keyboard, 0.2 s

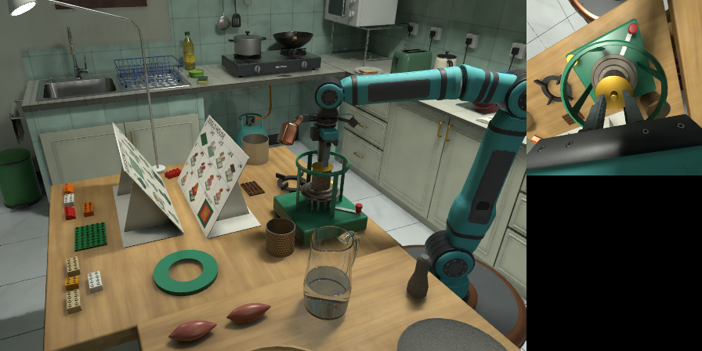R 197 580 1202, 0 100 0, 20 0 -98, 30. Base. Camera 811, 0 47 88, 100 -1 0

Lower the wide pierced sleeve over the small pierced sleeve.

> a9 r20 s9
